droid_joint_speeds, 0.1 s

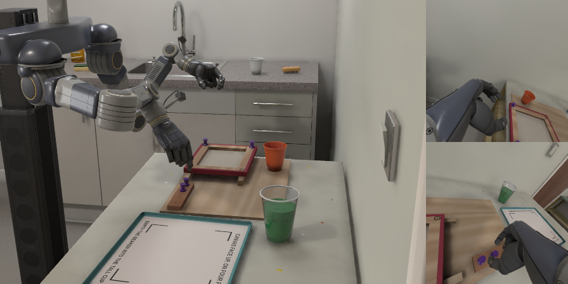R joints 26 85 -101 117 47 -102 139, 435 -95 97, 15 16 -98, 72 -69 0, 17, tips 15 24 125, 15 70 125, 6 44 74, -10 40 66, -22 39 60. L joints 78 36 -21 104 76 -96 27, 422 391 229, 35 -75 -56, -91 -42 -1, 42, tips 15 -18 124, 24 -75 126, 6 -75 125, -10 -40 66, -21 -39 59. Torso joints 534. Base. Camera 806 -1499 646, -19 93 -31, 98 19 -2

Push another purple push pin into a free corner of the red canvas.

[0.19, -0.09, -0.19, 0.07, -0.15, 0.08, 0.00, 0.81, 0.000, 0.000, 0.000, 0.000, 0.000, 0.000, 0.000, 0.000, 0.000, 0.000, 0.000, 0.000, 0.000, 0.000, 0.000, 0.00, 0.00, 0.00, 0.00, 0.00, 0.00, 0.00, 0.56, 0.000, 0.000, 0.000, 0.000, 0.000, 0.000, 0.000, 0.000, 0.000, 0.000, 0.000, 0.000, 0.000, 0.000, 0.000, 0.000, 0.000, 0.000, 0.00]
